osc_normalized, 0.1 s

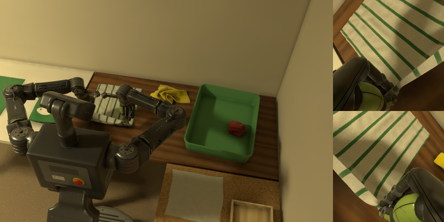R 453 -81 866, -36 -5 -93, 92 14 -37, 0, tips 16 35 126, 20 49 125, 4 51 126, -12 47 122, -28 49 109. L 454 120 864, -38 6 -92, -91 14 38, 0, tips 15 -39 125, 22 -50 125, 4 -48 126, -13 -47 122, -27 -49 109. Base. Camera -742 -498 2248, 68 11 -72, 18 -98 2

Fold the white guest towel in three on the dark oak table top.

[-0.028, 0.004, -0.030, 0.022, -0.112, 0.014, 1.00, 0.000, 0.000, 0.000, 0.000, 0.000, 0.000, 0.000, 0.000, 0.000, 0.000, 0.000, 0.000, 0.000, 0.000, 0.000, -0.026, 0.007, -0.037, -0.009, -0.121, 0.014, 1.00, 0.000, 0.000, 0.000, 0.000, 0.000, 0.000, 0.000, 0.000, 0.000, 0.000, 0.000, 0.000, 0.000, 0.000, 0.000, 0.000, 0.000, 0.000]
